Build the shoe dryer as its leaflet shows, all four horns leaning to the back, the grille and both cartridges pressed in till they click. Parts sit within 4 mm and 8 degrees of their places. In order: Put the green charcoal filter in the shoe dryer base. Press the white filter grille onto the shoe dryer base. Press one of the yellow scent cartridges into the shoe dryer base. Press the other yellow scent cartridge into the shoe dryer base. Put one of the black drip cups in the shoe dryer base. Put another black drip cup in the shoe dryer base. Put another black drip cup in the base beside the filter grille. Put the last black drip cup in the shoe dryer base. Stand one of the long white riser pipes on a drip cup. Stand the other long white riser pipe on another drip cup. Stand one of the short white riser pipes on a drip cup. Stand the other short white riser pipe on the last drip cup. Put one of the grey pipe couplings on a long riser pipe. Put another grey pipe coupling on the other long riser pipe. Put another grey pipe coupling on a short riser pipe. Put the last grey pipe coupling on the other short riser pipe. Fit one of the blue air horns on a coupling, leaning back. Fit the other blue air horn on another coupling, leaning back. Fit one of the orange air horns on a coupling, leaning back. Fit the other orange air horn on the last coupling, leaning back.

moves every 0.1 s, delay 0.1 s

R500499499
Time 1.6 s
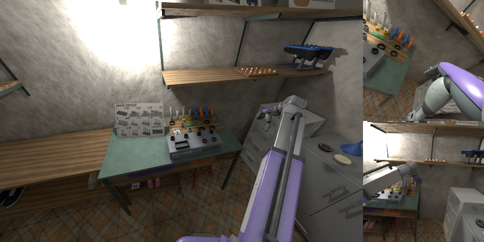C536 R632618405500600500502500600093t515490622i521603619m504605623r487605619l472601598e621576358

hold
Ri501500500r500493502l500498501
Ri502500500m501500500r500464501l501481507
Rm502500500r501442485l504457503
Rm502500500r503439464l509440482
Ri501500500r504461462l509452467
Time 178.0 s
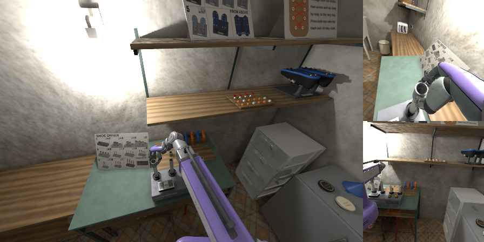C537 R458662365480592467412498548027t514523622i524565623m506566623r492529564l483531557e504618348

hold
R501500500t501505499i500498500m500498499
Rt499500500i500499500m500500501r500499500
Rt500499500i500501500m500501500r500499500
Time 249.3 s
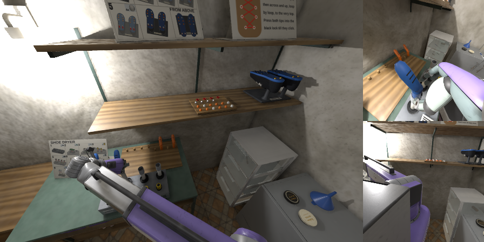C537 R408653352476590536594511534043t515519622i524577623m506577623r491531578l482532570e418608310

R524499493500499499500
R526506503
R527513514501499499500
R527518526501499499500
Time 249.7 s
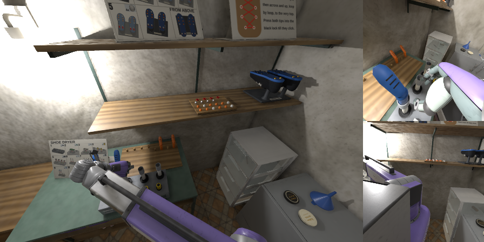C537 R416652348476590536593511535045t515518622i524578623m506577623r491531578l481532571e427608307

R526522535501499498500
R523524541
R519526543501501499500
R518526546502501499500
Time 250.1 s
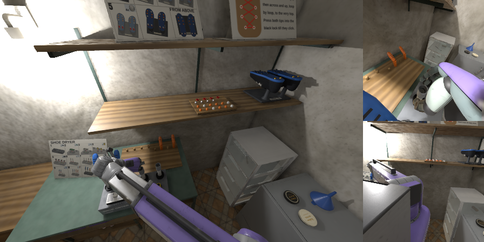C537 R426661359478590536593508536045t515518622i524578623m506578623r491531578l481532571e435616317

R517525546
R516525545501500499500
R515525546501501498500
R514525546
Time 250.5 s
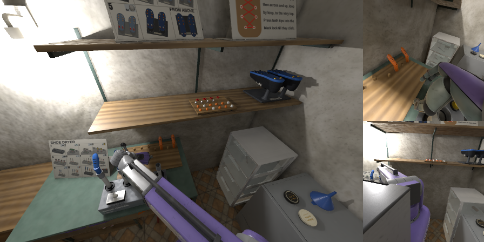C537 R434673381479590538593507535045t515518622i524578623m506578623r491531578l481532571e440626333

R514526546501501499500
R514526546501501499500
R514526547501501499500
R514525547501501499500
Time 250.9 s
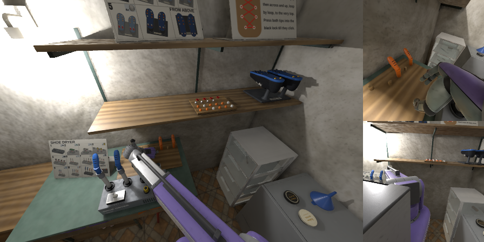C537 R440684400482590539594504534045t515518622i524578623m506578623r491531578l481532571e442636350

R513526546501501499500
R513526546501501499500
R512526546501501499500
R512525545501502499500
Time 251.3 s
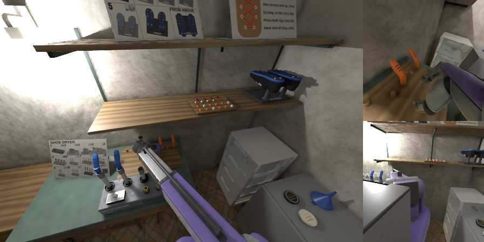C537 R445696419484591539594503533045t515518622i524578623m506578623r491531578l481532571e444647368

R511523541
R509518533500501499500
R507513525
R504507514501500499500
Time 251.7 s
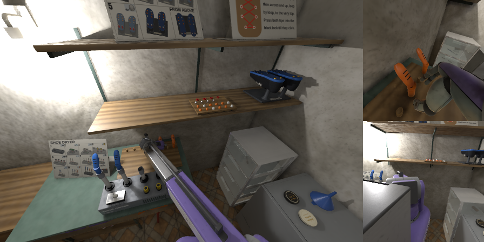C537 R450706436486591539595501531045t515518622i524578623m506578623r491531578l481532571e446656384

R502502505
hold
hold
hold
hold
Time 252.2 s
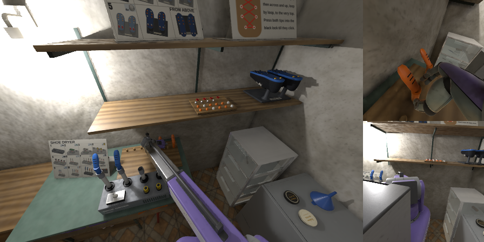C537 R451708440487591540595500531045t515518622i524578623m506578623r491531578l481532571e446658388

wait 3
R500505501t500505500i500495500m500497500
R499511504t500507500i500493500m500495500
R498514506i500493500
R499511506t500505500i500493500m500495500
R500506503t500504500i500493500m500495500
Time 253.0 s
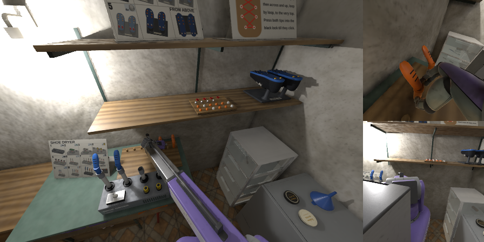C537 R450711441487591540595500531036t515523622i524572623m506574623r491531578l481532571e445662389

Rt500504500i500493500m500495500
R500500499t500504500i500493499m500495500
Rt500505500i500493499m500495500
Rt500500499i499499500m500495500
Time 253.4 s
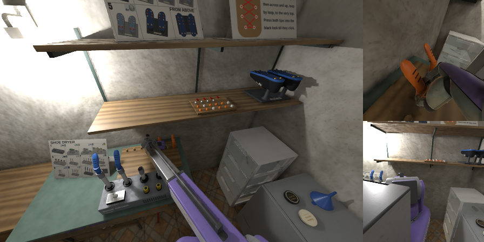C537 R450714443487591540595500531024t515527622i524564623m506567623r491531578l481532571e445664390

Rm500495500
R501498500t500500499i499499500m500495500
R501495500t501507499i500496499m500499499r500500499l501500500
R500492499t501512498i499493499m500498498r500499496l501500497
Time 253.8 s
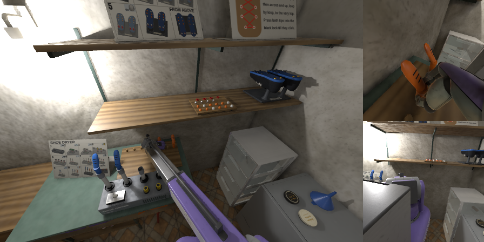C537 R450714443487591540595500531022t514526622i524564623m506563623r491531578l481532571e445664390

R500488499m500497498l502499496
R501485500r500499496
R501483501r500499496l502500496
R501484500i500495499r500499496l502500496
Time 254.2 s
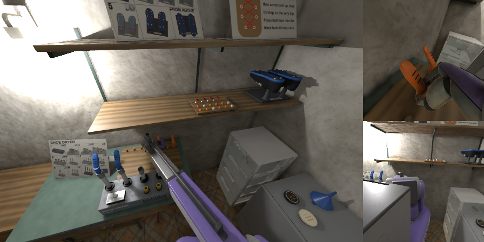C537 R449710443487591540595500531020t514528622i524563623m506563623r492531575l483531567e445660390

R501489500r500499496l501499496
Rr500499496l501499496
hold
Ri499496499r500499496l500500498
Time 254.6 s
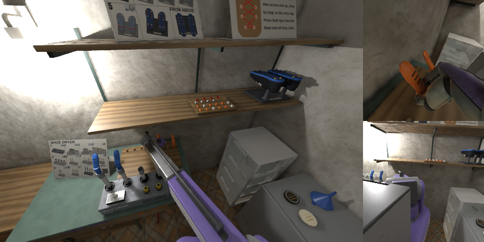C537 R449706443487591540595500531020t514528622i524562623m506563623r492529571l483530562e445656391

R500497497r500499496l500501498
R499492490
R497485481501500501500r500500496l500501499
R495476469501500502500
